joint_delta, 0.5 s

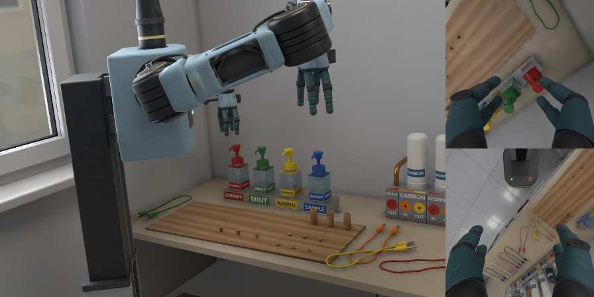R joints 109 21 -88 98 109 -97 -12, 411 -17 1257, 0 0 -100, 0 100 0, 112, tips 19 -66 131, 19 66 131, -19 66 131, -19 -66 131. L joints -43 60 60 88 68 -101 -110, 258 650 1076, 0 0 -100, -12 99 0, 59, tips 18 38 131, 19 -38 131, -19 -37 131, -19 37 130. Torso joints 856. Base. Camera 112 -1282 1482, 6 97 -24, 99 -8 -8

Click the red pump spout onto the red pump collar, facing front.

done
